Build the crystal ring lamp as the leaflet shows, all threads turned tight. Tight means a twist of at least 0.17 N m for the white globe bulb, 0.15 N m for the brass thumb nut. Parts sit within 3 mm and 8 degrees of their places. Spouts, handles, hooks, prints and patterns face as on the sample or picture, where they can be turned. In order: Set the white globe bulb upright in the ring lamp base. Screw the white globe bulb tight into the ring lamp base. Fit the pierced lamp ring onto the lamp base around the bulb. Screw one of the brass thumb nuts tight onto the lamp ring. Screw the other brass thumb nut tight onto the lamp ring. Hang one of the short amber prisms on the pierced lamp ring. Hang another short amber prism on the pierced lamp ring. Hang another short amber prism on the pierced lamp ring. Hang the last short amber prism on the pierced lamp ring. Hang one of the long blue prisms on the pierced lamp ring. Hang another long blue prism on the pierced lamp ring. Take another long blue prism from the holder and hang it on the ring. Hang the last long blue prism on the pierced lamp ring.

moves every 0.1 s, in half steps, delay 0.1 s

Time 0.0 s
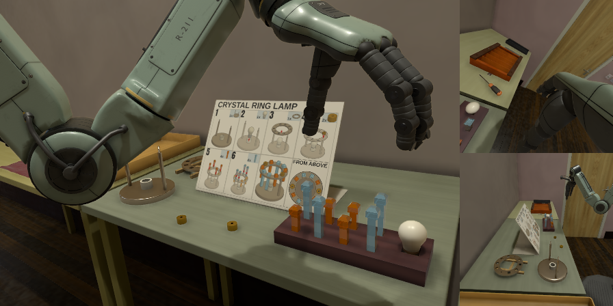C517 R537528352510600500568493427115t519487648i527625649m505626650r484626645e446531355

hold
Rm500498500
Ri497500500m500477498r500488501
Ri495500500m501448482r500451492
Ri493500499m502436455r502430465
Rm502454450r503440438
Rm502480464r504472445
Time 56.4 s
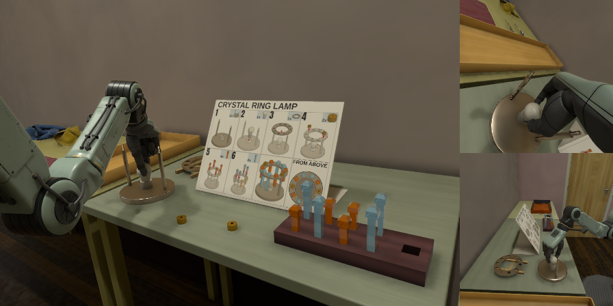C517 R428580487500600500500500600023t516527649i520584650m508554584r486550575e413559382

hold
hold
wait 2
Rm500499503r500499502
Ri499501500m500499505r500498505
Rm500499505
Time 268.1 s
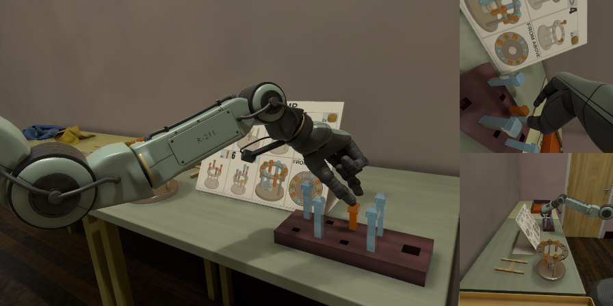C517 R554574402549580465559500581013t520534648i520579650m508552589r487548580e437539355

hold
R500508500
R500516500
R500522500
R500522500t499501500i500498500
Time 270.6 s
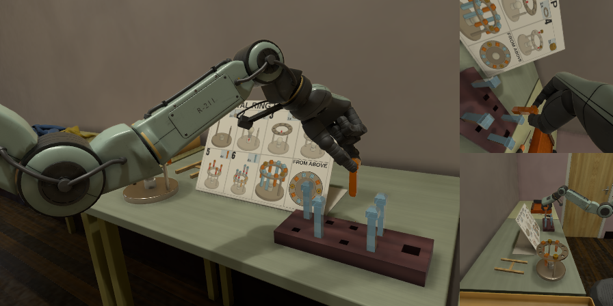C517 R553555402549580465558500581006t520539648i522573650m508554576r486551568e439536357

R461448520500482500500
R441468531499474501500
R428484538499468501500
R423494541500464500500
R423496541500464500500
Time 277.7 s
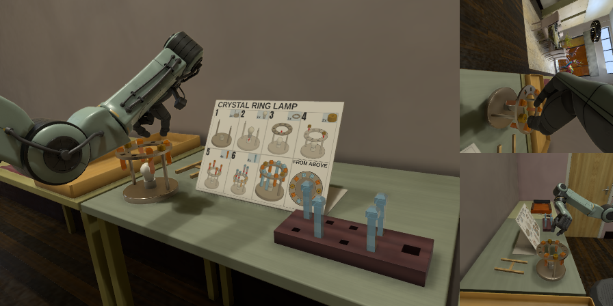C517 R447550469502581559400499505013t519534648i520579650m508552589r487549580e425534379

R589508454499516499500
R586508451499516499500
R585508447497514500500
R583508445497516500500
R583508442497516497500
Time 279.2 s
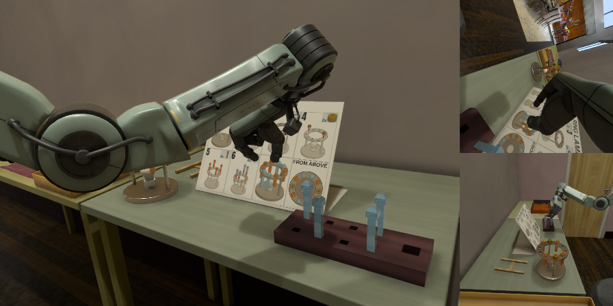C517 R513557420524584549410499544013t519534648i520579650m508552589r487549580e452526351

R565508426500514500500
R562516432499514501500
R558524439497514500500
R538532458
R516536482499504499500
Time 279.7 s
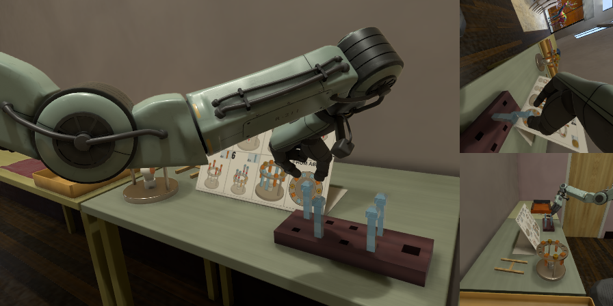C517 R533561398530585544418499558013t519534648i520579650m508552589r487549580e460519341

R503524497
hold
R499500501
hold
hold
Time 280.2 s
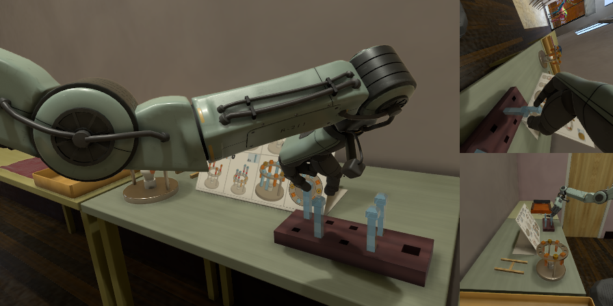C517 R535566396531585543419500559013t519534648i520579650m508552589r487549580e460518339

R500508500
R500518500
R500522500
R500520500
R500518500t500504501i500497501
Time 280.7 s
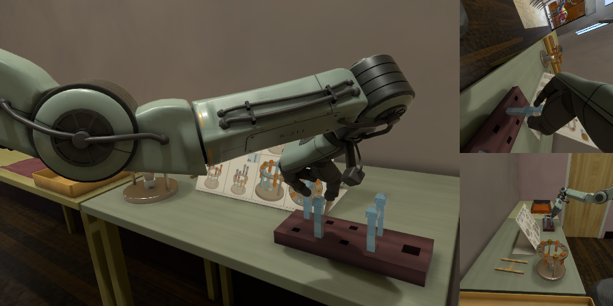C517 R535570396531585543419500559013t519534648i520579650m508552589r487549580e460518339

R500514500
Rt500504500i500496500
Ri500497499
Rt500506498i501493498m500500499r500500498
Rt500501500i500499500m500500501r500499500
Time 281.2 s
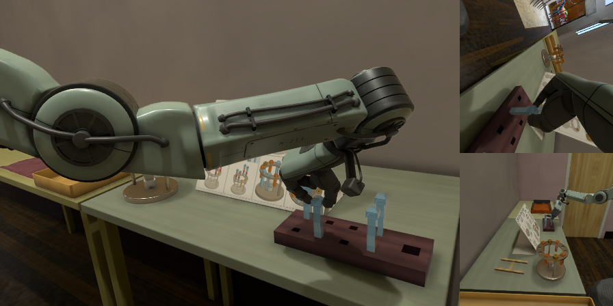C517 R535573396531585543419500559007t520538649i521575650m508553589r487549580e460518339

Rt500504499i500496499m500500499r500500499
Rt501507498i501493498m500500496r500500497
Rt501510497i502490497
Rm500500496r500500496
R500496500m500500496r500500497
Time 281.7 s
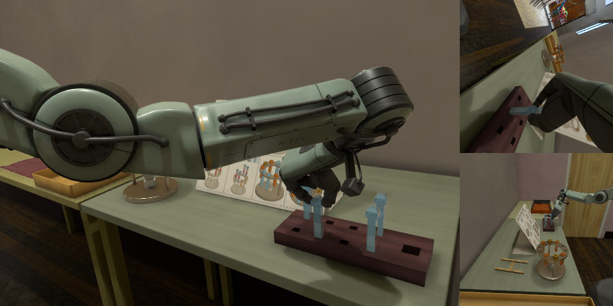C517 R535573396531585543419500559005t520539648i521574650m508553587r486549577e460518339

R500480500m500500496r500500497
R500462500m500500496r500501497
R497448500m500500496r500501497
R491440505500502500500
R477444517500506500500m500500497r500501497
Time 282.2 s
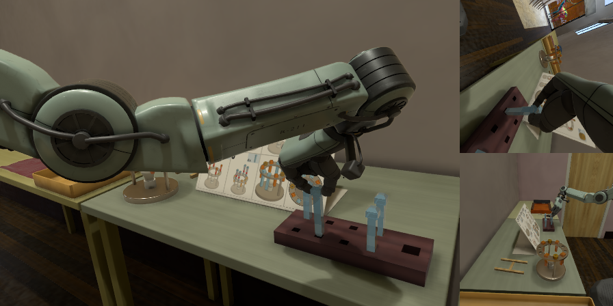C517 R535565396531585543419500559004t520540648i522574650m508553580r486549572e460519339

R463456528500510500500
R453466534500514500500m500501498r500501498
R444476540501516501500m500501498r500501498
R437484544501518501500
R430486551500520500500
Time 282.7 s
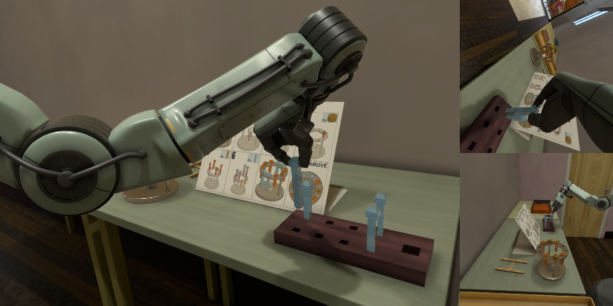C517 R526554402536585539425501567005t520540648i522574650m508554577r486551568e451530342

R421482556500522500500
R415480559501524501500
R414480560501524501500
R417480561500524500500
R417478561500524500500
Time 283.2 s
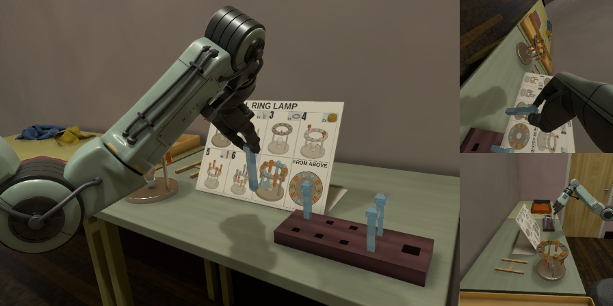C517 R502549418544585530443500582005t520540648i522574650m508554576r486551567e433544349

R415478559501524501500
R415480559503522500500
R417480561501522499500
R417480561500524500500
R417480561500524500500
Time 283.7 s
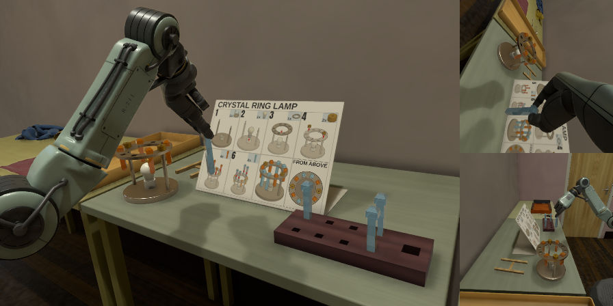C517 R479543435550585519464500593005t520540648i522574650m508554576r486551567e418550357

R417480561500524500500
R418478559501524501500
R417478558501524501500
R415478559501522499500
R417478561501522499500
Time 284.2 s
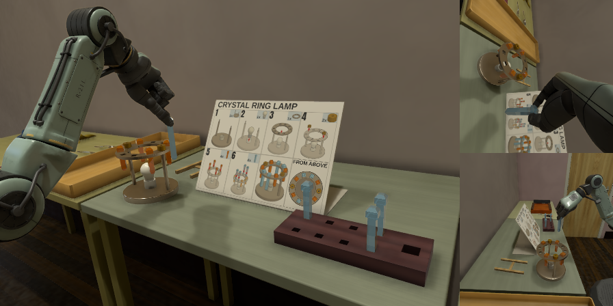C517 R456537451552585506488500599005t520540648i522574650m508554576r486551567e404550369

R417478561500524500500
R418480559500524500500
R420488558500522500500
R427498554500522500500
R451514536500514500500
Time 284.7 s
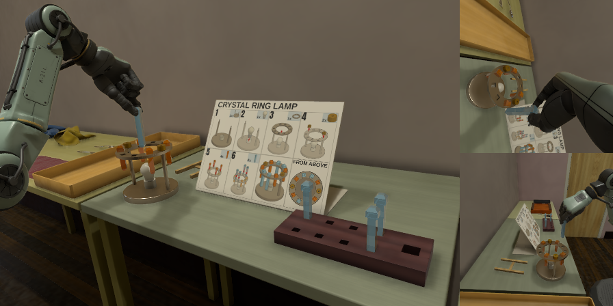C517 R433532467552585494511500599005t520540648i522574650m508554576r486551567e390544384

R478528515500506500500
R496526501t502508498r500501500
hold
hold
hold
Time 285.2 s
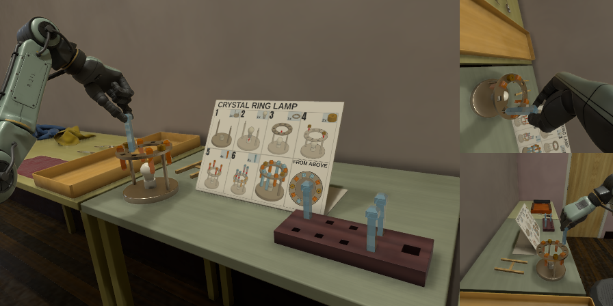C517 R426537472552585490518500598005t520540648i522574650m508554576r486552567e385544385

hold
hold
hold
hold
R500506497501500499500
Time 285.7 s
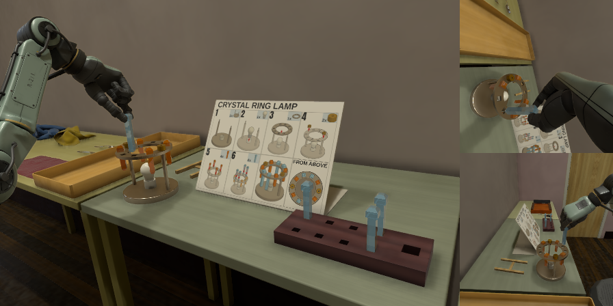C517 R426537472552585490518500598005t521540648i522574650m508554576r486552567e385544385

R502514496504498499500
R500518497
R501522499
R500528500
R500534500
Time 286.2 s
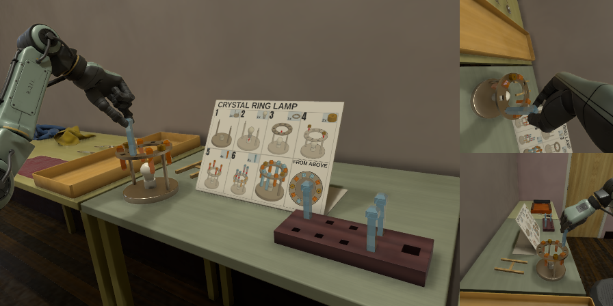C517 R426540471552585493517498598005t521540648i522574650m508554576r486552567e385547382

R499542499
R500548500
R500552500
R500550500
R499540499
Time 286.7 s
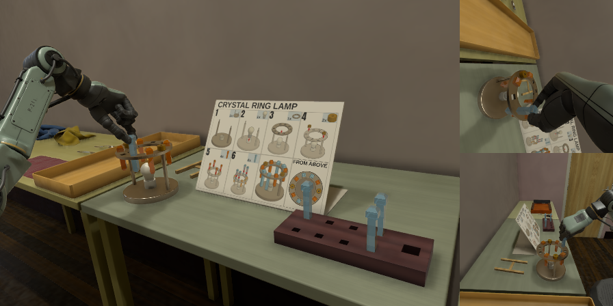C517 R426553471552585492517498598005t521540648i522574650m508554576r486552567e384551376

R499528499t500506498i500493498
R500522500t500502500i500498500
R500516500t500499500i500501500
R500508500
Rt500499500i500501500
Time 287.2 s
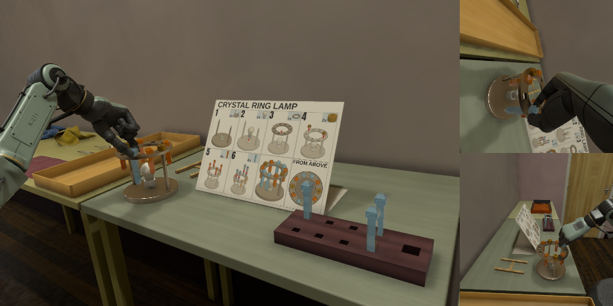C517 R426561471552585492517498598007t521539649i521575650m508554576r486552567e383553372

Ri500501500
Rt500498500i500503500
hold
R500496500t500497500i500501500m500499503r500499502
R500480500i499501500m500499507r500497507
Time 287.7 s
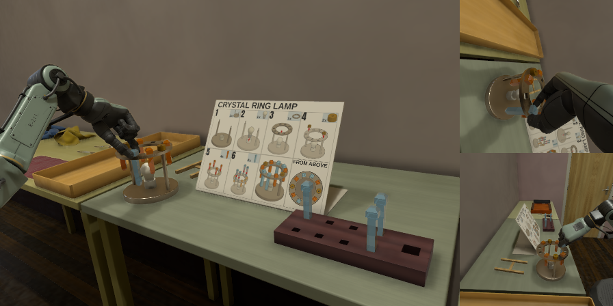C517 R426561471552585492517498598010t520537648i521577650m508554576r486552567e383553372

R503460497t499498500r500497508
R520442489500504500500m500500505r500498508
R540438481500506500500t499499500r500499506
R564462469499508501500m500500503
R586494456499510501500r500500502
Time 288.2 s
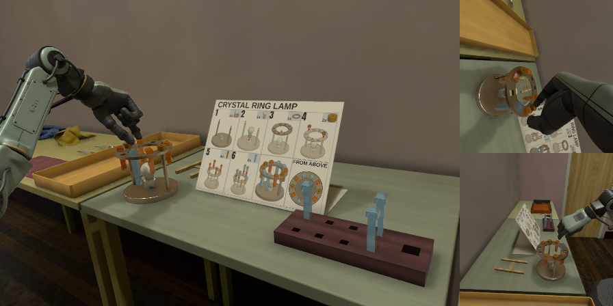C517 R429551470552585492519498598013t520534648i520579650m508553583r487549576e386551376

R594508454499512499500m500500503
R594510454499512499500m500500503
R591510454500512500500
R591510454500512500500m500500503
R591510454499510499500
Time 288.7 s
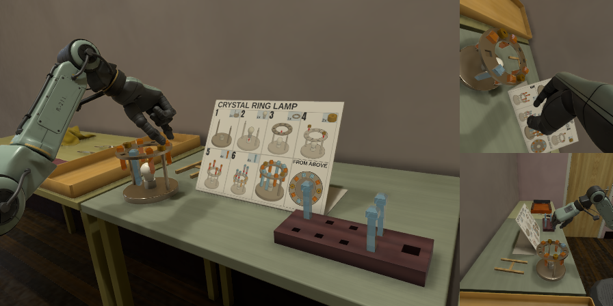C517 R456550456550585485530499595013t519534648i520579650m508552587r487548579e396551371

R591510454499510499500
R591512454500512500500
R591510454500512500500
R591510454499512499500
R593510455500512497500
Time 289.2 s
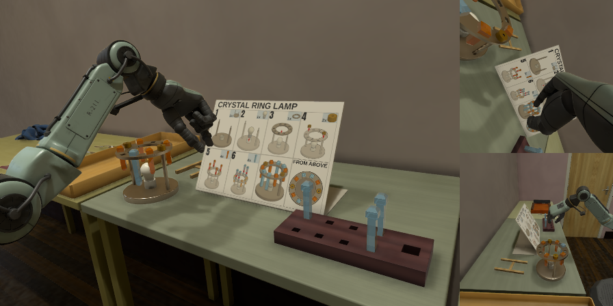C517 R481554443548585480540500592013t519534648i520579650m508552589r487548579e406551367

R591510454500512500500
R591510454500510500500
R591510454499510499500
R591510454499512499500
R593508455501512499500
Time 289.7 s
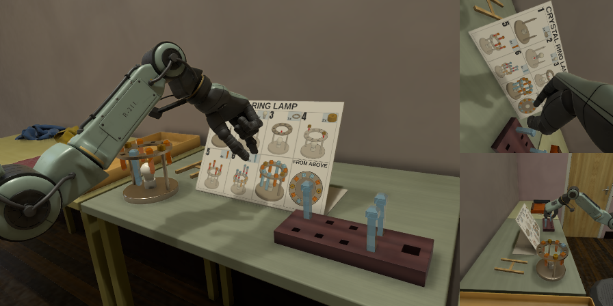C517 R507557430546585473550500587013t519534648i520579650m508552589r487548579e417548364

R591512454501510499500
R586520456499510499500
R574528462499508499500
R546534478501504499500
R516534493501502499500
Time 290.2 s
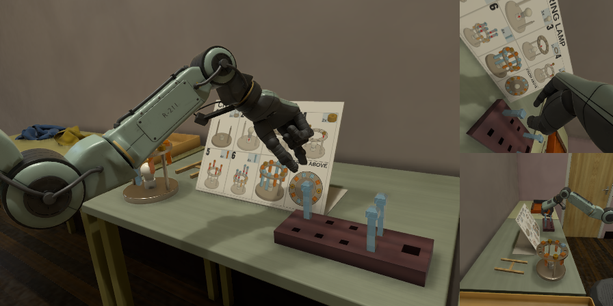C517 R532562417542585469558501581013t519534648i520579650m508552589r487548579e429542361

R500522500
hold
hold
hold
hold
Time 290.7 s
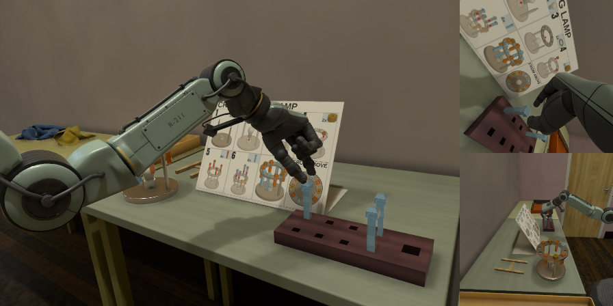C517 R534566416543585469559500581013t519534648i520579650m508552589r487548579e429543360

R500508500
R500518500
R500522500
R500522500t500501500i500499500
R500518500t500504500i500496500
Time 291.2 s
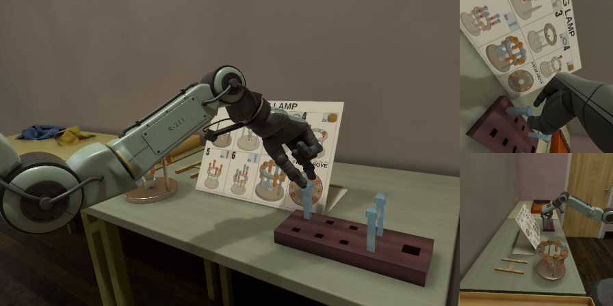C517 R534570416543585469559500581013t519534648i520579650m508552589r487548579e428543360

R500514500
Rt500504500i501495500
Rt500501500i500498500
Rt501505499i501495499m500500499r500500499
Rt501508498i501492498m500500496r500500496
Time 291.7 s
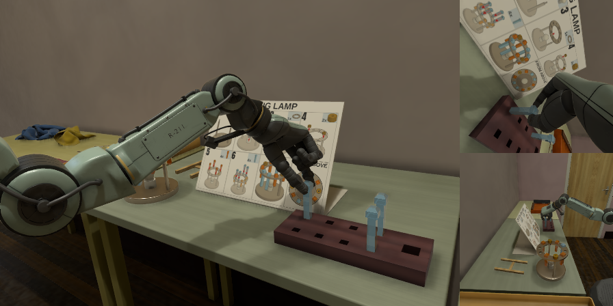C517 R534573416543585469559500581007t520537649i521575650m508552589r487548579e427544359

Rt501509497i502491497
Rt500510497i501491497m500500496r500500496
Rt500509498m500500496r500500497
Rm500500496r500500497
R499496501t501509498m500500496r500501497
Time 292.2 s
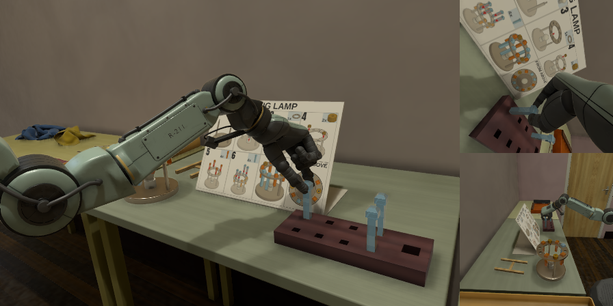C517 R534573416543585469559500581005t520539648i521573650m508553584r487549574e427544359

R499480501
R500458500m500500496r500501497
R497442503
R489434508500498500500m500500497r500501497
R471438525500496500500m500501498
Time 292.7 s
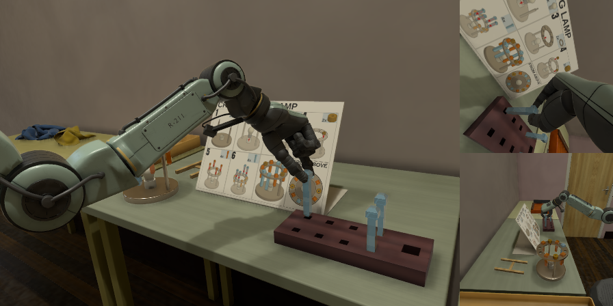C517 R534565417543585469559500581005t520539648i521573650m509553578r486550570e429542360

R452448543500494500500
R435462557499492501500r500501499
R424472565499492501500
R421476568500490500500
R419476569500490500500
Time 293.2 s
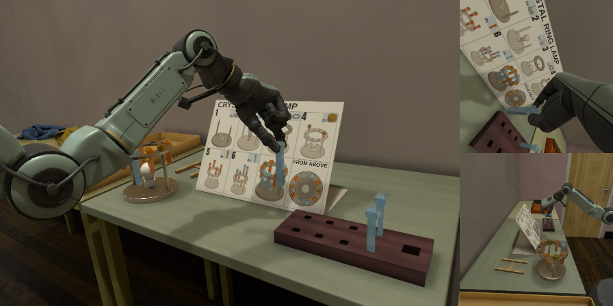C517 R519552429545585472554500584005t520539648i521573650m509554576r486551567e425541367

R421474568500490500500
R421474568500490500500
R421474568499490501500
R421474568499490501500
R421476568501490501500
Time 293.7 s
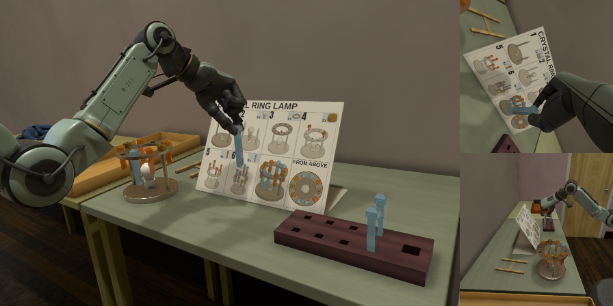C517 R497545449548584476545500589005t520539648i521573650m509554576r486551567e416541376

R421476568501490501500
R422474569500490500500
R421474568500490500500
R421474568500490500500
R421474568501490501500
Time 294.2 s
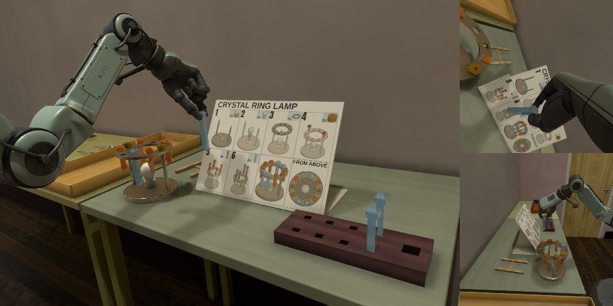C517 R475538468550585481536500593005t520539648i521573650m509554576r486551567e408536387

R421474568501490501500
R421476568500490500500
R421474568500488500500
R421474568501488501500
R421474568501490501500
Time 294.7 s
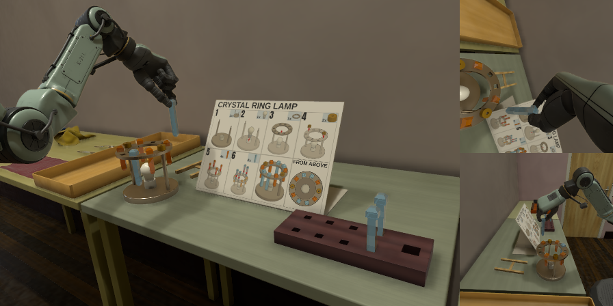C517 R455532486551585485528500596005t520539648i521573650m509554576r486551567e398529398

R424480565500490500500
R434506555500492500500
R450534543501494501500
R474546522503496500500
R494542506
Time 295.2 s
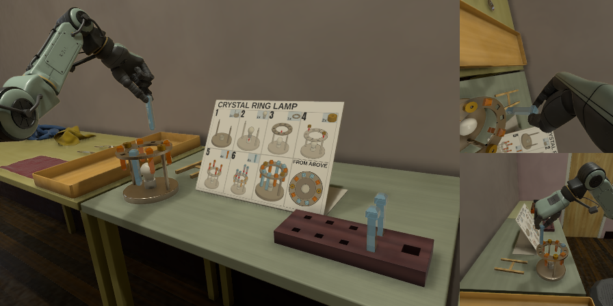C517 R434529503552585489520501598005t520539648i521573650m509554576r486551567e389521406

R501526499
hold
hold
hold
hold
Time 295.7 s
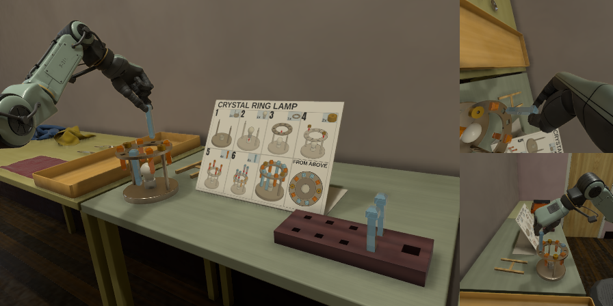C517 R432537505552585491518500598005t520539648i521573650m509554576r486551567e389524404

R501508499499502501500
R501514499500504503500
R501518499
R501522499
R499528499
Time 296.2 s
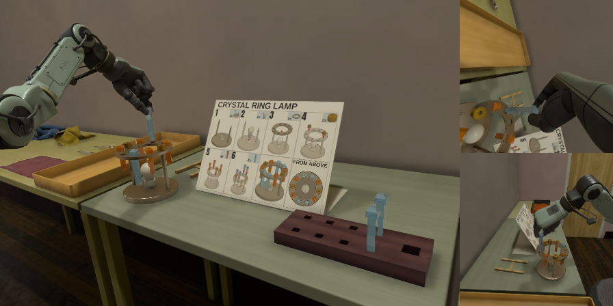C517 R432539505551585490520500598005t520539648i521573650m509554576r486551567e389524404

R500532500
R500540500
R500548500
R499554499
R499550499500500500500
